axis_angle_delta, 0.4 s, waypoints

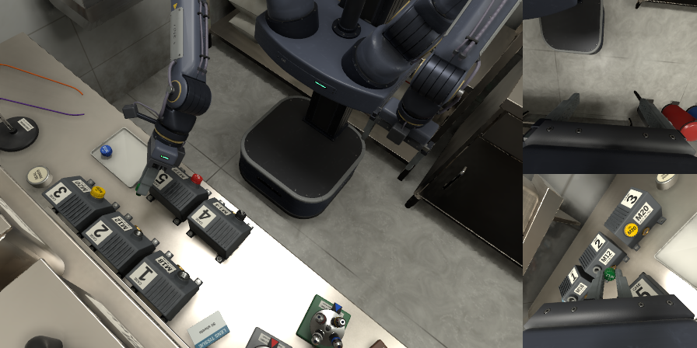R 741 -32 123, 70 1 -71, -51 -69 -51, 20. L 316 325 165, 0 0 -100, 0 100 0, 110. Camera 893 351 840, -42 -26 -87, -64 77 8

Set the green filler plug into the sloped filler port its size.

right position: 1.3 3.2 -0.6; rotation: -0.70 -0.01 0.71 53.5; gripper: 0.0
left position: 0.0 0.0 0.0
